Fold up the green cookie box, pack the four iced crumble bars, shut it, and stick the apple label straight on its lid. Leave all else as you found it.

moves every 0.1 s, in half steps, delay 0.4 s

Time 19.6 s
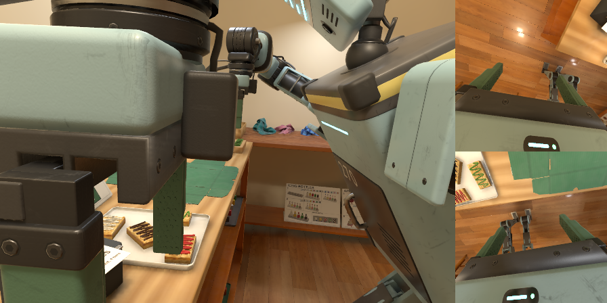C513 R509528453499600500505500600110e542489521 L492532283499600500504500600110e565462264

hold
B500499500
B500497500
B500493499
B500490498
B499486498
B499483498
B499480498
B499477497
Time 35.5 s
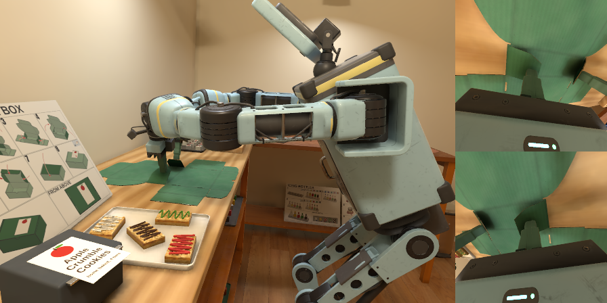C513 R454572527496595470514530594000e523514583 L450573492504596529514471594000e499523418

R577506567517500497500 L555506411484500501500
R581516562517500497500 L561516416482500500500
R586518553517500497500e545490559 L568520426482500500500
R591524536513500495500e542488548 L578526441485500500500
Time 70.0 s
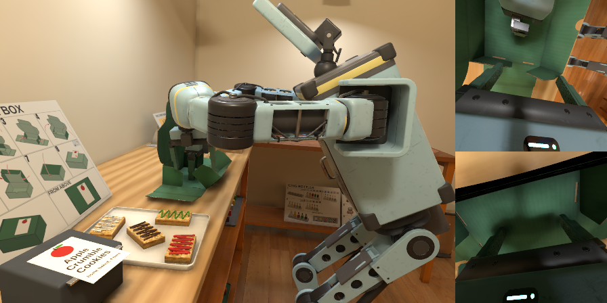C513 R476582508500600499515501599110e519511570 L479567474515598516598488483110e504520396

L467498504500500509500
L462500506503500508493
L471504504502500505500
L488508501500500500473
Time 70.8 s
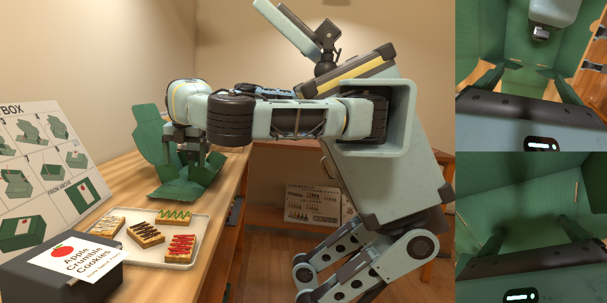C513 R476582508500600499515501599110e519511570 L470565476504598517599499483103e503519398

L498520499498500490500
L498520499497500488500
L498516499498500490489
hold
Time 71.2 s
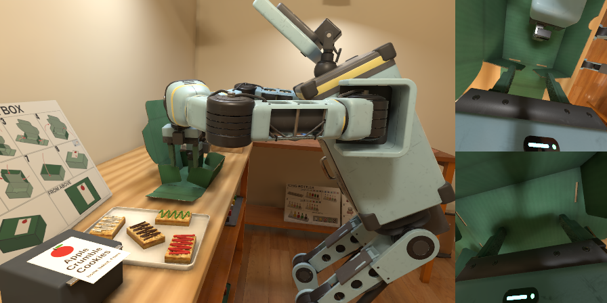C513 R476582508500600499515501599110e519511570 L470566476507598517599496483061e503519399

hold
hold
R501472503
R499426502503500499496
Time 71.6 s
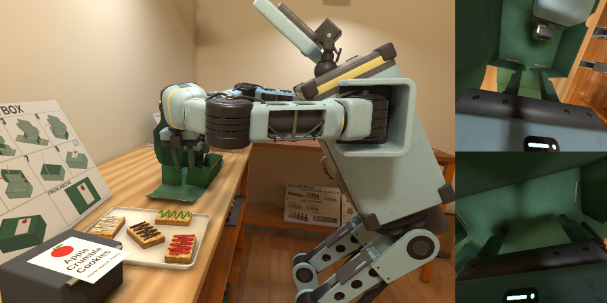C513 R476582508500600499515501599110e519511570 L470568476514598516598489483031e502521401

R498390499e507434503
R502392505500500500478
R501406531497500501500
R503430561496500500470
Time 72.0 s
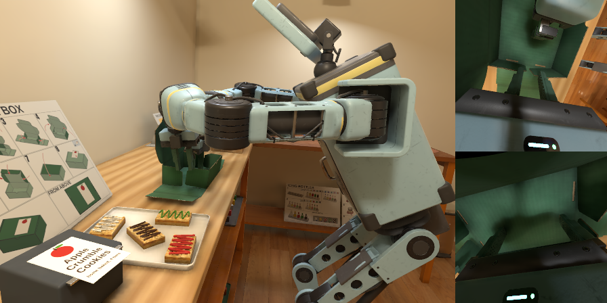C513 R476578508500600500516500599108e519510570 L470569476514598516598488483031e502521401

R506464587493500501500
R508494601492500503470
R507510607492498503500e549508598
R507510609492498503469
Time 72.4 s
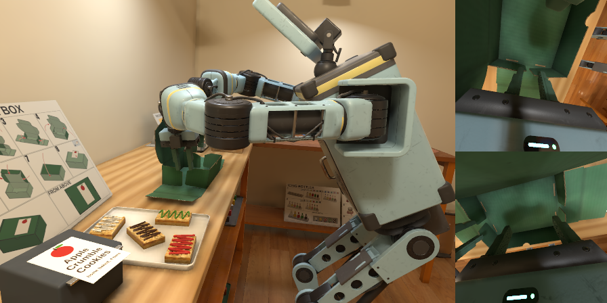C513 R476557513499600499515501599077e521498574 L470569475514598516598489483031e502521401

R507508607492500503500
R509510608492500503475
R509512608492500503500
R508514605492500503500e563520564
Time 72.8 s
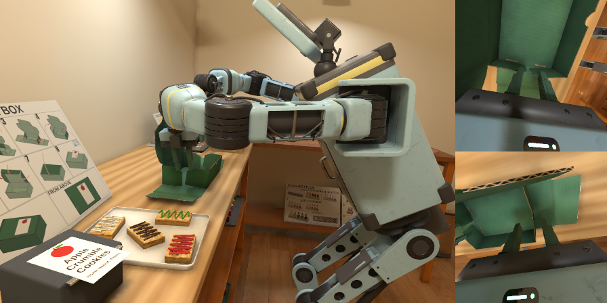C513 R478555534496600493514508599033e530498593 L470569476514598516598489483031e502521401

R507536594492500503500e555522552
R505560575492500503500
R502586543492500503500
R500596515
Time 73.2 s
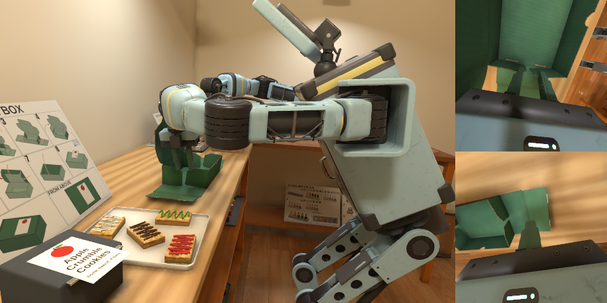C513 R480557557493599487514514598000e543502610 L470569476514598516598489483031e502521401

R499566502
R498524499499500502500
hold
hold
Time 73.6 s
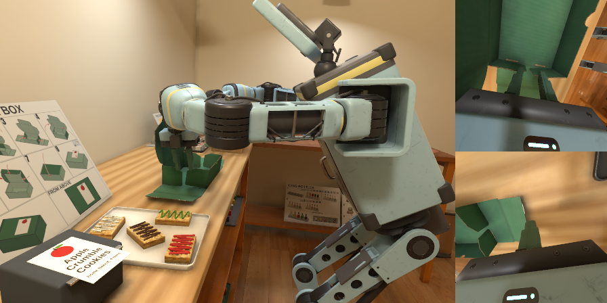C513 R482571571491598481514520597000e552509619 L470569476514598516598489483031e502521401

hold
hold
hold
R498500499
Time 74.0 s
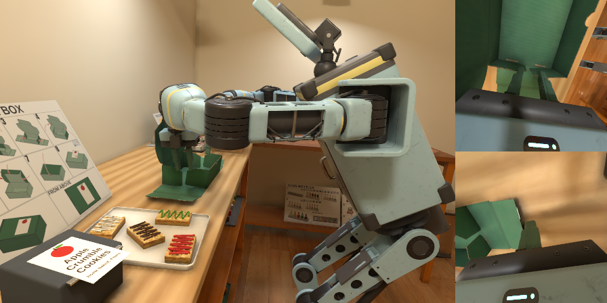C513 R481576571490598480513521597000e552513620 L470569476514598516598489483031e502521401

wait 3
R499522493 L497510501500500504497
R499538484 L496510500500500509496
R498532477495500502500 L496510500501500512500
R494510475489500504500 L496510500501500512500
R495488478486500507500
R493474477483498508500e510496507
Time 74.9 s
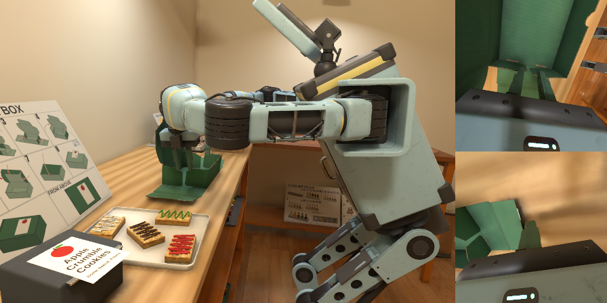C513 R481579569490598480513521597000e552513619 L470569476512598516598491483026e503521401

R493470472486498507500e508494506 L498510499500500500500
R491474467489498506500e498494499 Le500498500
R494476466492498503500e494494495
R494476466492498503500e492492494
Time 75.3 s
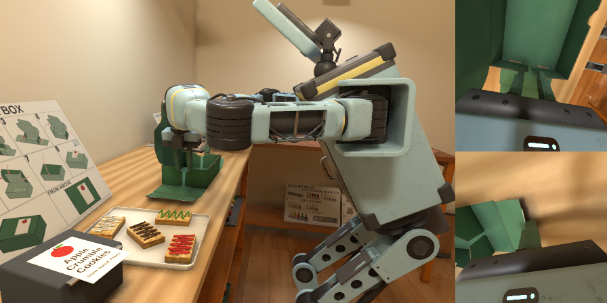C513 R480580565487595473513529595000e552516619 L470569476506598517599497483026e503521399

R497488479
R500496491
R499498497
hold
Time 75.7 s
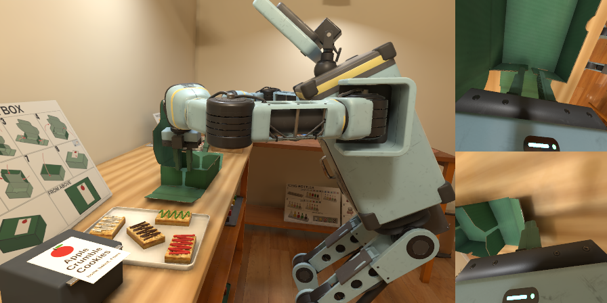C513 R479574559484593466510536593000e552514619 L469569476506598517599497483026e503520399

hold
hold
R497500488 L498510495
R497496474 L497510492
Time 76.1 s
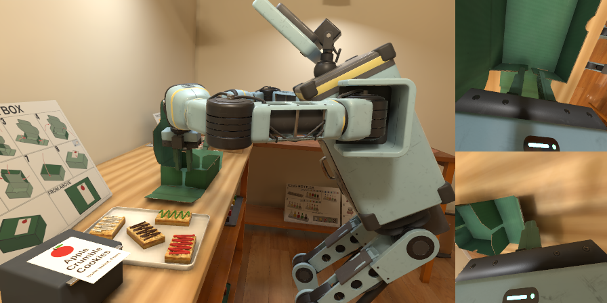C513 R479572557483592464510537592000e551514619 L469569476506598517599497483026e503520399

R496490467 L496510489
R492488465495500502510 L497512488
R489492466480496510500
R487496467464496516520
R489500475462504515500
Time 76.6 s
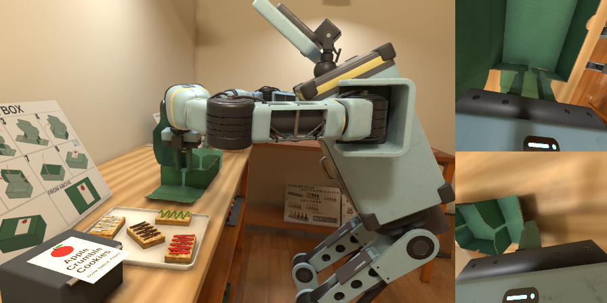C513 R478572554483592464510538592000e550514618 L469569475506598517599497483026e503520398

R495502478464514512511
R498504477465518508500
R498504477471518506516
R494496471488510503500e500498500
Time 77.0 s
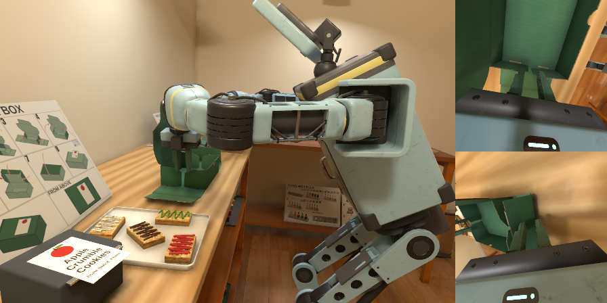C513 R476570547477583449505554584020e551517619 L469569474505598517599497483026e504520397

R494488462505502498500
R492484452518498495500
R492488455523496493500
R493490459526496492500
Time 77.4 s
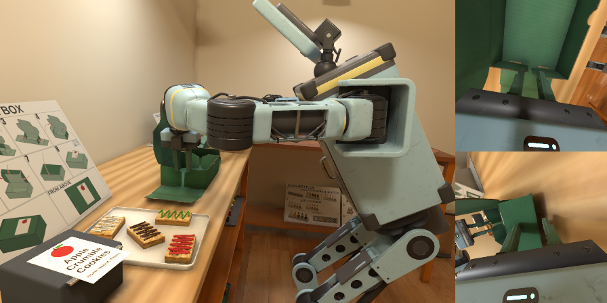C513 R476570543465568436511571569047e557523622 L469569474506598517599497483026e504520397

R493492464528498491500
R492496465530502496500
R493502468534504503504
R494512475540506508500
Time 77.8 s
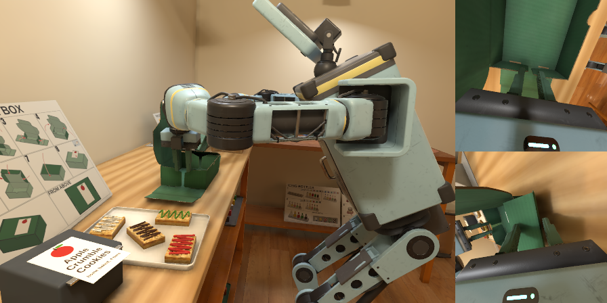C513 R475567533469577444512561578047e549518617 L469569474506598517599497483026e504520397

R496518480548506511500e452452433
R496526489545506517500
R498532499539506520489
R500536509535504521500
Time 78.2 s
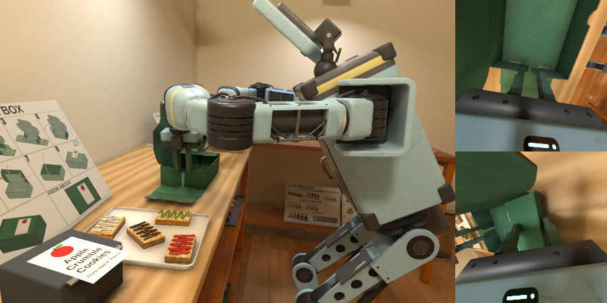C513 R473567526469588465514541590051e538510607 L469569474505598517599497483026e504520397

R502532514530502521480
R501522516523502522500
R501512516515500520488
R501508512508500512500
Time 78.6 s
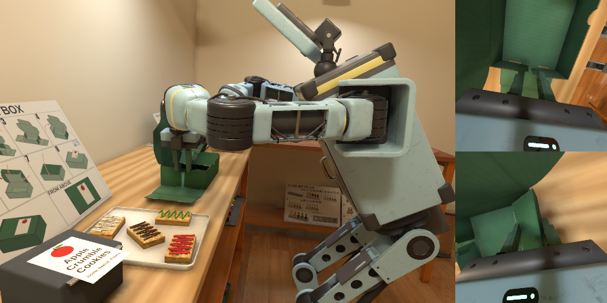C513 R473573525457590495516513598040e530503595 L469569474506598517599497483026e504520397

R500504504503500504497
hold
hold
hold
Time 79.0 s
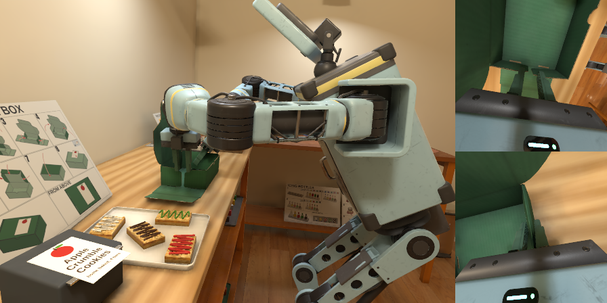C513 R474576527443582508515501599015e527503590 L469569474505598517599497483026e504520397

hold
hold
R500506504502500505494
R499510506502500510500
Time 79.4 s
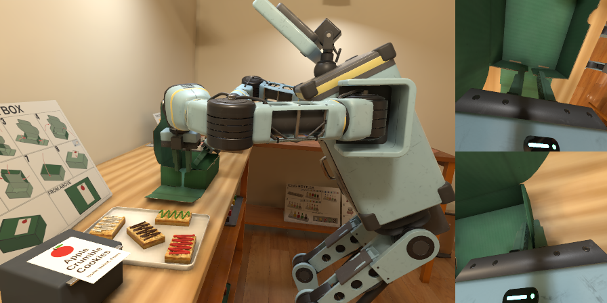C513 R474576527443582509515500599013e527503590 L469569474506598517599497483026e504520397

R499516502501500507500
R499522502
R499534502
R499544502
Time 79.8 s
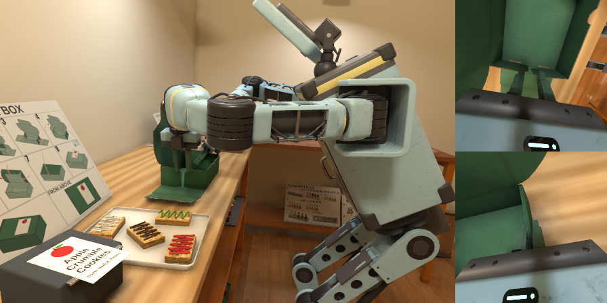C513 R474577528441580509515500599006e527503591 L469569474505598517599497483026e504520397

R500546500
R502550501
R499548502
R499546502
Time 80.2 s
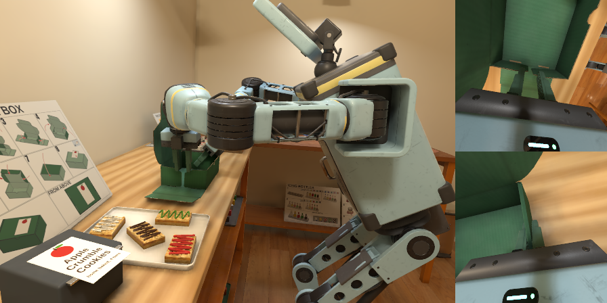C513 R474578528438578509515501599006e527505591 L469569474505598517599498483026e504520397

hold
R497542501 L497506501
R496534503 L498478499
R496524503 L499446497
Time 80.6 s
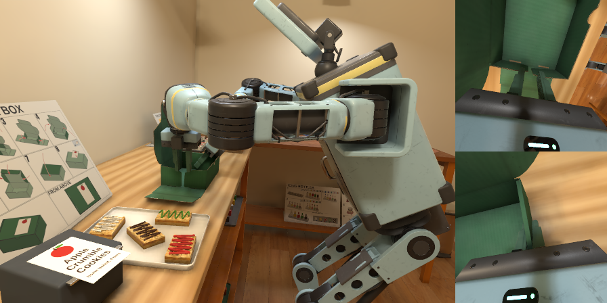C513 R474580528441580509515501599007e527506591 L469569474505598517599498483026e504520397

R496514503 L495430482500500500497
R496508503 L490440464500494500491
R495506502 L484466444500470496500e519480460
R496506500 L482492430501442489494e524490449
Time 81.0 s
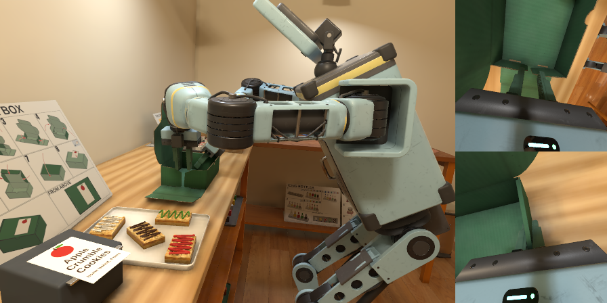C513 R474580528441581509515500599007e527506591 L470566474506598517599497483027e504520397

L482506425501428487500
R497508501 L481512423501426489496
L480508425501426489500
L480512425499428488494
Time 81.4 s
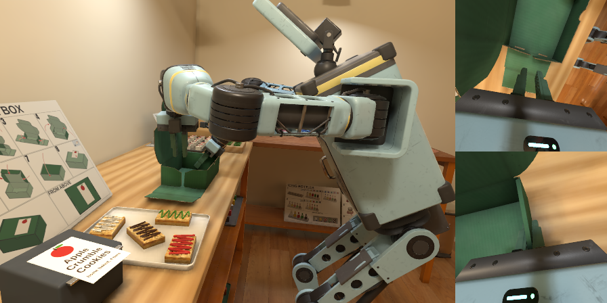C513 R474580528441580509516500599007e527506591 L467555464505598518600495498012e506514392

L481520427499428488500e531502457
L483532432501426489500e528504463
L488550450501426489500
L492568470501430489500
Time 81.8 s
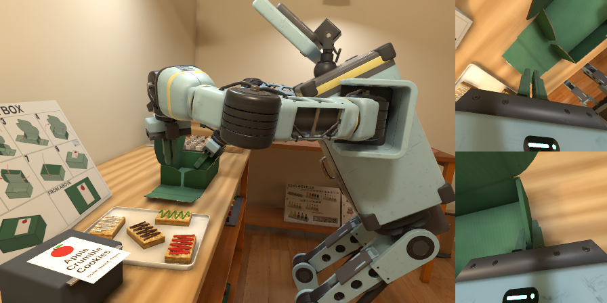C513 R474579528441580509516500599006e527506591 L463557448503598521585487551000e512515381

L495578487500440491500
L495574496501452494500
L497548501500472496500
hold
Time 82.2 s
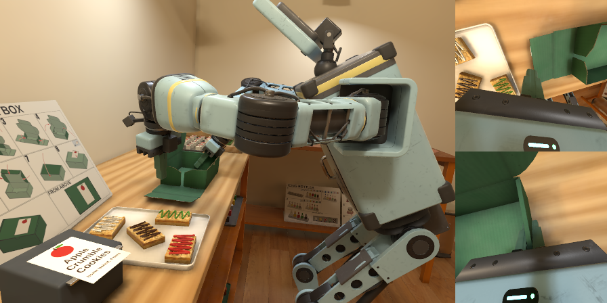C513 R474579528441580509516500599006e527505591 L460566436499598522545481587000e518517373

hold
hold
hold
hold
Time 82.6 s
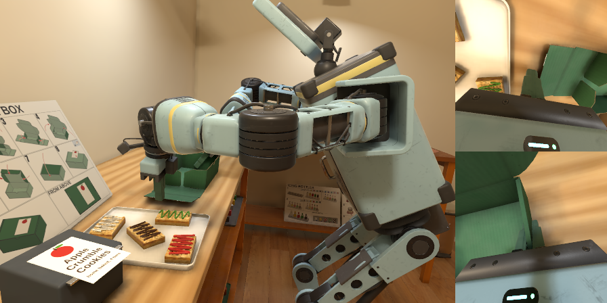C513 R474579528441580509516500599006e527505591 L460578434497598521517480596000e519523372

L501522512494500499500
L501540521489500499500e481506522
L503534526490500498500
L502512523
L500494518508500502500
L498482514522502504500
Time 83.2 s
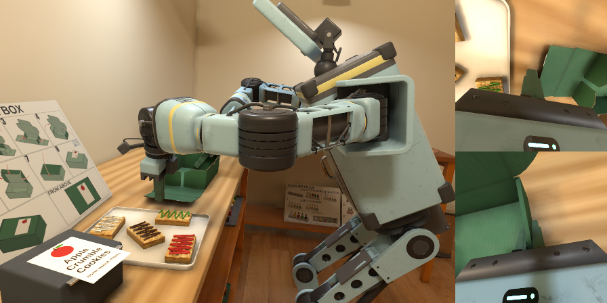C513 R474579528441580509516500599006e527505591 L460579435497598520517481597000e518523372

L499474517527502504500
L499474522525502503500
L499476526519502502500
L502480529514502502500
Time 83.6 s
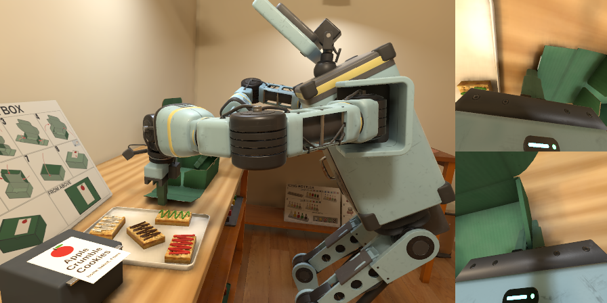C513 R474579528441580509516500599006e527506591 L460583439498598517517484597000e516524375

L504482533510502502500
L504484530506502501500
L501490521
L500496509
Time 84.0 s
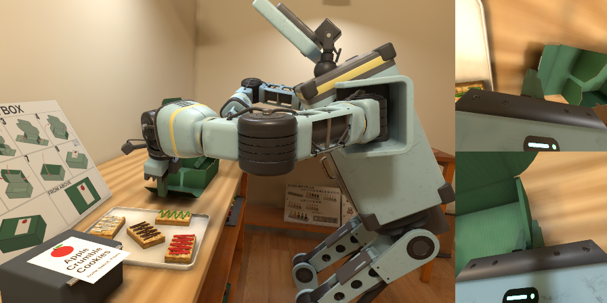C513 R474579529441580510517500599006e527506591 L460577443496594534519468593000e519524372

hold
hold
hold
L500494518503500499500
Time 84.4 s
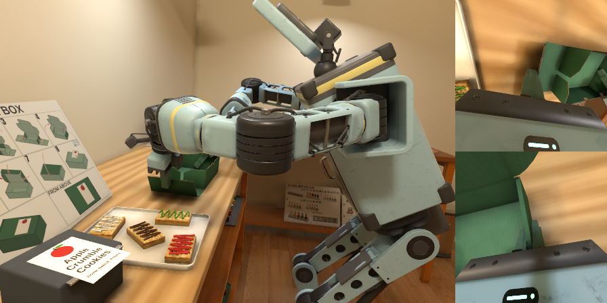C513 R474579529441580510516500599006e527506591 L461574449495592538520463591000e518524373

L502488534506500501510
L499490539522504504500e504506497
L497494536538504504513
L497500525540496503500
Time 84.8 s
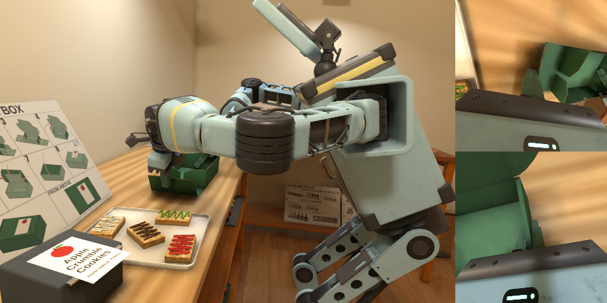C513 R474579529441580510516500599006e527506591 L461573449495592539520463591000e518524373

L501502522538486500511
L503504521536482499500
L505502522532482497515
L506496529514490498500
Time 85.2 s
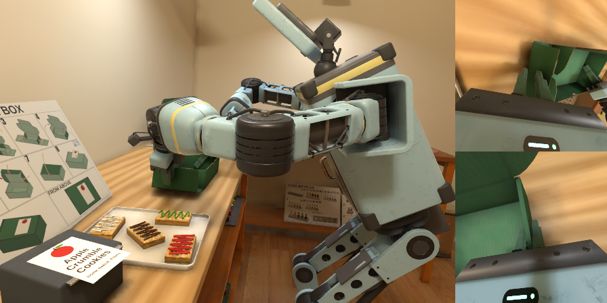C513 R474579529441580510517500599006e527506591 L461571456495585552522450584020e519526373

L504488539494498499500
L505488546480502500500
L508488545476504500500e456468541
L507490543471504500500e457466544
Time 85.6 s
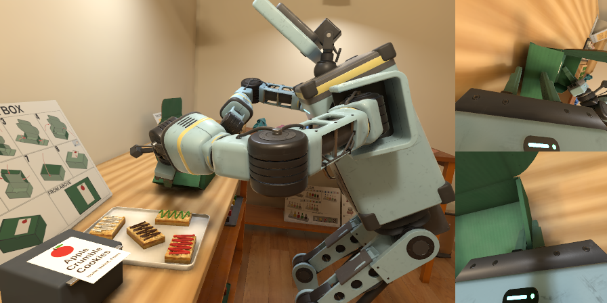C513 R474579529441580510516500599006e527506591 L462572461488569571513430570045e524532368

L505492537471502502500
L504498535470498508500
L504504530469496514504
L503510526463494518500
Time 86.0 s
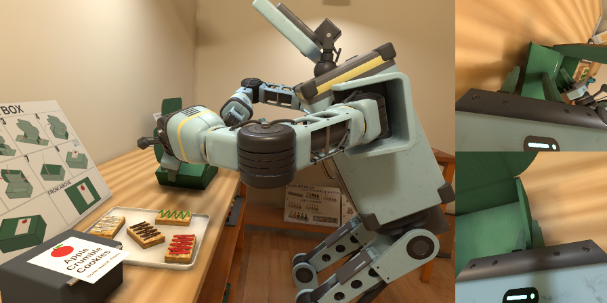C513 R474579528441580510516500599006e527506591 L464569470488576564513437576046e518529374

L501518521459492523500
L499528511462492529500
L499534502470494532490
L497536492475496530500e489496524
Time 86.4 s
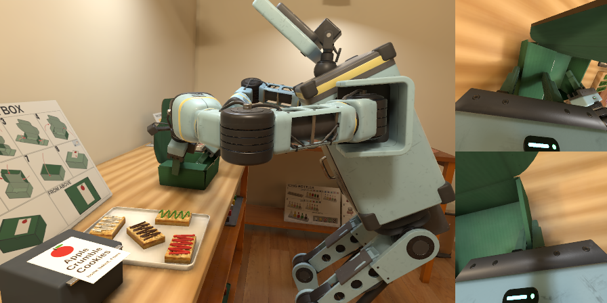C513 R474579528441580509516500599006e527506591 L465568477483587546516456589050e510523384

L497532488478498529482
L497522483485498528500
L496512485493500525481
L496510485495500520500
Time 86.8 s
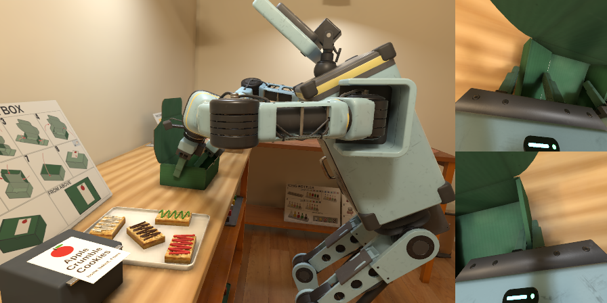C513 R474579528441580509516500599006e527506591 L465573480463591521516485597042e505520394

L499508493500500513500
L499514497501500507497
L499520497
L499534497
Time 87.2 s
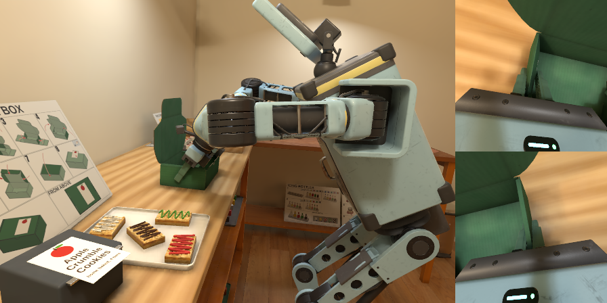C513 R474580528441580509516500599006e527506591 L465578476444583510516499599012e504520395

L499548497499500497508
L501556498
L499556497
L499550497
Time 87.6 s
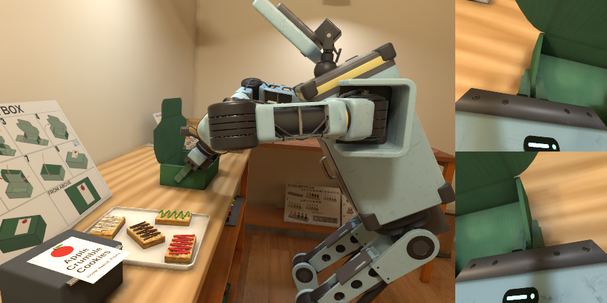C513 R474580528441580509516500599006e527506591 L464578476438578510516500599005e505522394

hold
hold
hold
hold
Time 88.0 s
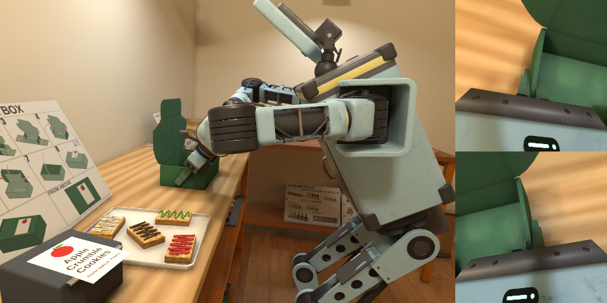C513 R474580528441580509516500599007e527506591 L465581476440579510516500599007e505523395

R496500500502498505520 L495520497499500506519e501504498
R496490500 L495494497e501490494
R496470500 L494472499501500507500e502484492
R498450499 L497448501e502478490
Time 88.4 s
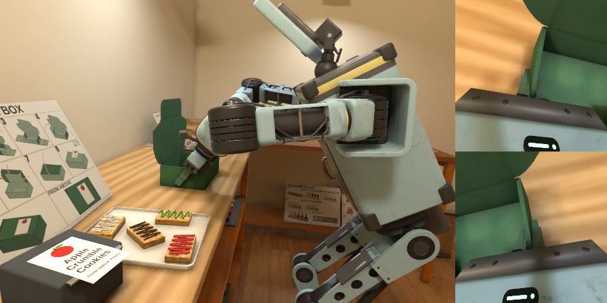C513 R474580528441580509516500599006e527506591 L465581476441580509516500599006e505523395

R499436497500500504500 L504422497e504464486
R498428499 L508406488e508450484
R499424502 L510416460e521454455
R501426507e520454509 L513440429500502500505e539468430
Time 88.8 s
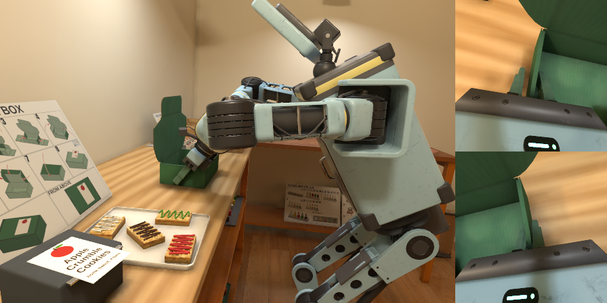C513 R473576529440580510516500599007e527504591 L464577476440580509516501599025e505521395

R505432518 L515472406495510491500e555482411
R508434530496504498504 L511488395492518483506
R517452548485524489500 L506504392488522479500
R521462558474544481504 L499504394487524476506
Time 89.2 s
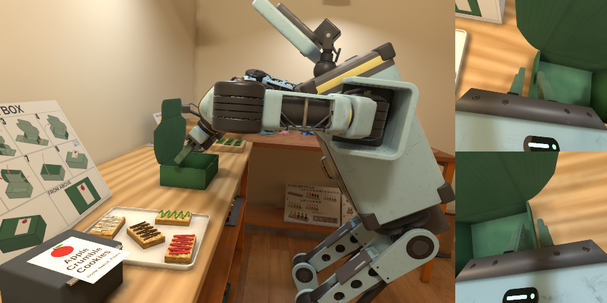C513 R474560529439579509515500599026e530496593 L466560470439579510516501599026e507512390

R524468562466552478500 L494506394487526476500
R526470563465554475504 L491506392489526477506
R526472563463556474500 L491506392487526476500
R524470562465556475504 L491504392487526476506e535496472
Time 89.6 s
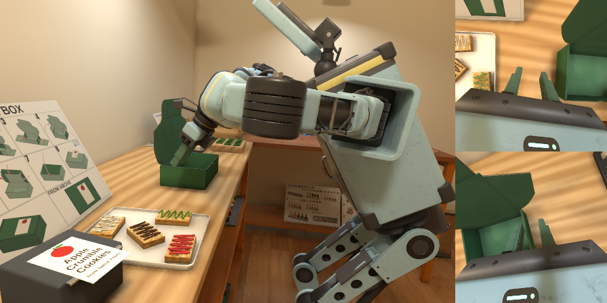C513 R476548537444582510527506596034e537488599 L468557447450586511530504595042e520510370

R515466558465554475500 L491504392487526476500e525494481
R500462547464554477504e523498517 L489504391487526476506e518498489
R475466517464554477500e494494493 L489510391487526476500e510500493
R451472486467554476504e466496469 L491518396487526476500
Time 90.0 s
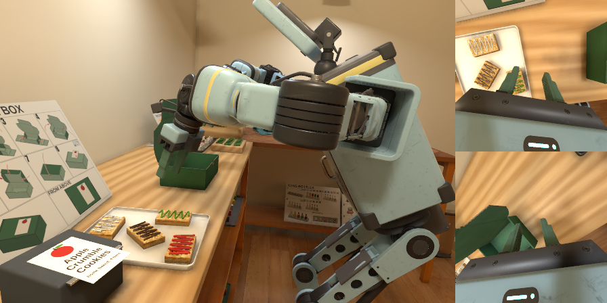C513 R482541550464593505565521573042e545489609 L466558424468594511548506587054e532511359

R439480465467554476500e449502454 L495550421487526476500
R435482459466554478504e450502450 L498574453486524478500
R435482459466554478500 L500554480491514487500
R443482462468550479500 L502520496
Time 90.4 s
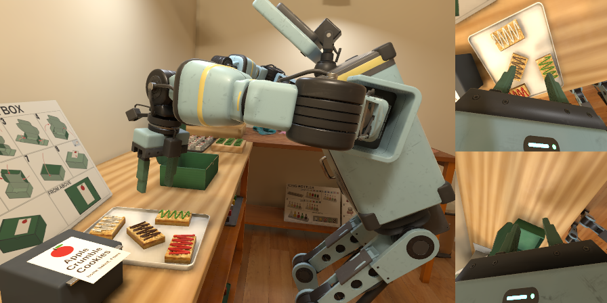C513 R480533557480598491591522536050e550489612 L464559401487599507565504576060e536510356

R465488475479532488500
R486496491493512497500 L500500500
L500500500
hold
